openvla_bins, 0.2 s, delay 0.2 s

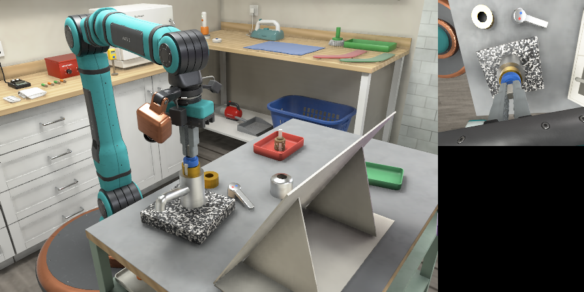R -66 10 875, 3 90 42, 85 20 -49, 9. Camera 551, -3 -90 -43

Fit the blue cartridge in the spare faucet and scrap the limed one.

128 128 128 128 128 128 78
